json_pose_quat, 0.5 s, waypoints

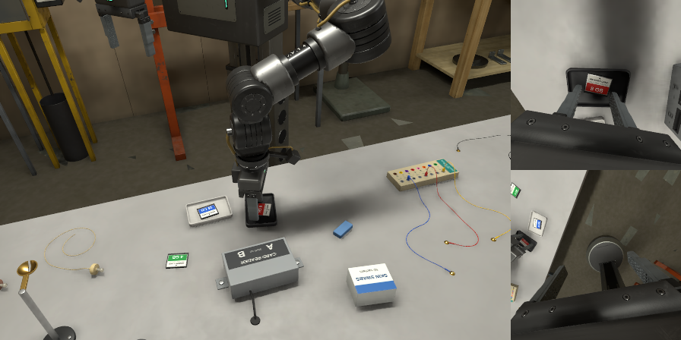R 455 38 318, 0 0 -100, 0 -100 0, 110. L 504 392 17, 0 0 -100, 92 40 0, 51. Camera 1026 765 624, -64 -45 -62, -54 84 -5
{"right": {"position": [0.455, 0.038, 0.318], "rotation": [0.001, 1.000, 0.000, 0.000], "gripper": 0.110}, "left": {"position": [0.504, 0.392, 0.017], "rotation": [0.001, 0.548, 0.836, 0.000], "gripper": 0.051}}

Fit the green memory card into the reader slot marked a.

{"right": {"position": [0.455, 0.039, 0.318]}, "left": {"position": [0.514, 0.388, 0.041], "rotation": [0.003, 0.577, 0.817, 0.003], "gripper": 0.056}}
